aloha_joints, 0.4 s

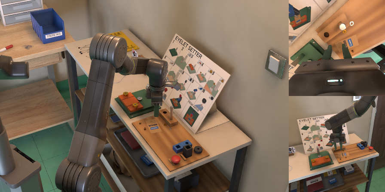R joints -15 42 77 0 60 -111, 600 77 61, 0 0 -100, -81 -59 0, 33. Torso joints 425. Base. Camera -493 -709 1136, 63 50 -59, 62 -79 0
[-0.261, 0.738, 1.351, 0.003, 1.054, -1.938, 0.30, 0.425, 0.000, 0.000, 0.000]

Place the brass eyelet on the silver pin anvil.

[-0.229, 0.733, 1.372, -0.004, 1.038, -2.273, 0.18, 0.425, 0.000, 0.000, 0.000]
